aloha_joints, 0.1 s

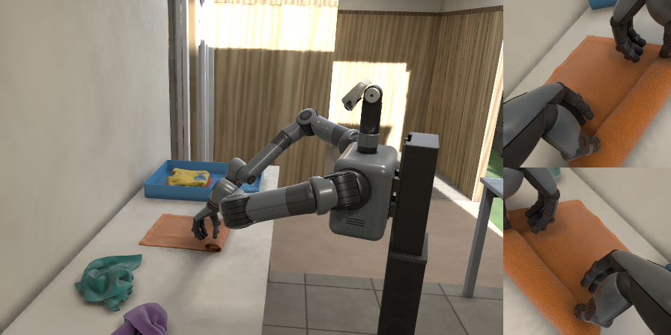R joints 96 56 -119 95 87 -24 37, 644 -162 842, -15 -2 -99, 88 45 -14, 28, tips 17 24 124, 26 69 125, 6 69 125, -15 69 121. L joints 69 40 -82 97 48 -65 78, 607 5 839, -15 -2 -99, -99 8 15, 29, tips 17 -23 124, 26 -69 125, 6 -69 124, -15 -70 121. Torso joints 623. Base. Camera -96 1387 1605, 34 -89 -30, -93 -37 3
[1.204, 0.692, -1.431, 1.685, 0.836, -1.134, 1.360, 0.30, 0.017, -0.023, 0.124, 0.026, -0.069, 0.125, 0.006, -0.069, 0.124, -0.015, -0.070, 0.121, 1.669, 0.974, -2.084, 1.653, 1.511, -0.413, 0.637, 0.30, 0.017, 0.024, 0.124, 0.026, 0.069, 0.125, 0.006, 0.069, 0.125, -0.015, 0.069, 0.121, 0.623, 0.000, 0.000, 0.000]

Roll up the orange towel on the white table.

[1.205, 0.713, -1.439, 1.741, 0.741, -1.154, 1.415, 0.32, 0.017, -0.024, 0.123, 0.025, -0.070, 0.125, 0.006, -0.070, 0.124, -0.014, -0.070, 0.121, 1.675, 1.035, -2.109, 1.727, 1.246, -0.351, 0.852, 0.32, 0.017, 0.024, 0.124, 0.025, 0.070, 0.125, 0.006, 0.069, 0.125, -0.015, 0.070, 0.121, 0.623, 0.000, 0.000, 0.000]
